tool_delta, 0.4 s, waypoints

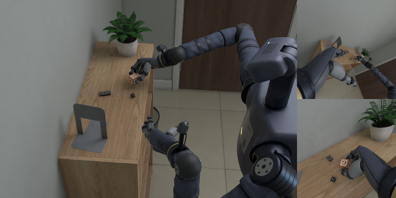R -65 1100 1393, -60 63 -49, -63 0 78, 18, tips 15 23 124, 15 67 125, 6 45 63, -10 43 56, -22 42 51. L 58 888 901, 27 23 93, 96 -11 -25, 96, tips 15 12 123, 21 -106 124, 4 -106 125, -13 -107 122, -28 -104 102. Camera 1150, 0 66 75, 100 0 0

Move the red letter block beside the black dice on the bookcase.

R496500499501500498485t501512497i502488497m500500500r500501500l501499501 L500500499
